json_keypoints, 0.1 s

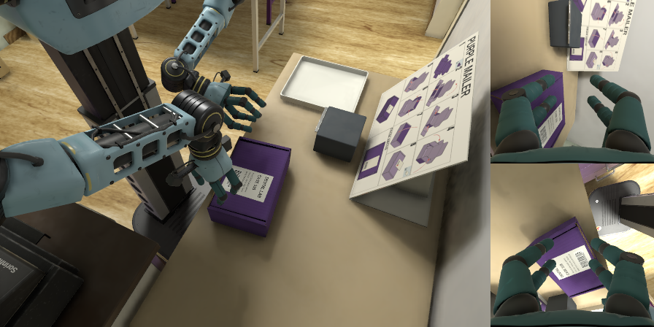R 350 -85 949, 2 1 -100, -98 19 -2, 52, tips 19 -34 131, 19 34 131, -19 34 131, -19 -34 131. L 298 127 949, 89 27 -38, 36 11 93, 49, tips 19 33 131, 19 -33 131, -19 -33 131, -19 33 131. Base. Camera 626 -309 1535, -36 43 -83, 80 59 -5
{"right": {"points": [347.2, -86.5, 1068.5, 384.8, -91.9, 949.2, 314.4, -77.9, 948.0], "thumb": [18.7, -33.7, 130.8], "index": [18.6, 34.3, 130.9], "middle": [-18.6, 34.3, 130.9], "ring": [-18.6, -34.3, 131.0]}, "left": {"points": [192.1, 94.2, 994.4, 310.9, 130.4, 981.2, 285.9, 122.9, 917.1], "thumb": [18.6, 32.9, 131.1], "index": [18.6, -32.5, 130.9], "middle": [-18.6, -33.1, 131.5], "ring": [-18.6, 32.6, 131.3]}, "base": [0.0, 0.0, 0.000]}

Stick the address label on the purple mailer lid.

{"right": {"points": [348.2, -145.6, 1091.4, 377.3, -165.5, 971.5, 320.4, -124.5, 971.4], "thumb": [18.7, -33.7, 131.0], "index": [18.6, 34.0, 131.0], "middle": [-18.6, 33.7, 131.1], "ring": [-18.6, -33.8, 131.1]}, "left": {"points": [192.6, 93.9, 994.2, 311.4, 130.2, 981.1, 286.3, 122.7, 916.7], "thumb": [18.6, 33.0, 131.1], "index": [18.6, -32.7, 130.7], "middle": [-18.6, -33.3, 131.4], "ring": [-18.6, 32.7, 131.2]}}
